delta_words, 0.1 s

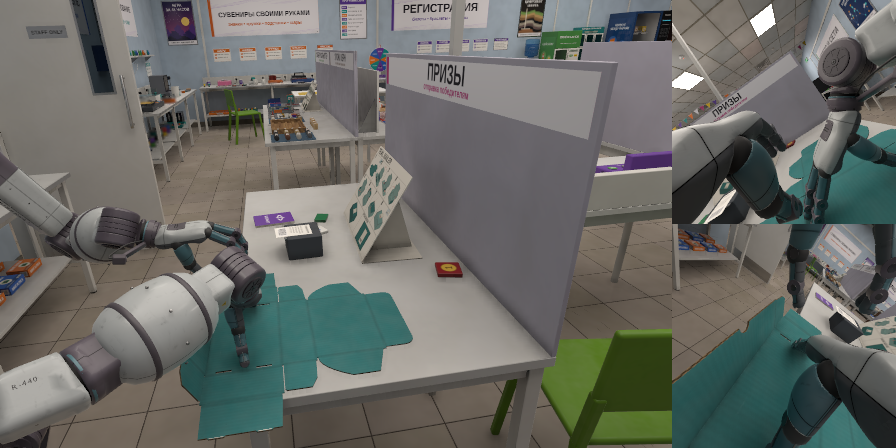R -230 618 798, 5 100 -3, -17 3 98, 119, tips 21 -39 140, 35 168 131, 5 182 134. L -281 477 887, 57 81 11, -80 58 -13, 80, tips 21 -8 153, 30 -108 155, 6 -108 154. Base. Camera 1400, -1 39 92, 100 3 0

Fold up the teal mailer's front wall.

R up 2 near 4 tipnear 1 tipleft 1t500529514i496471518m501459518 L right 1 down 1 tipaway 0 close 3t500498500i500501500m500503500 B500500500
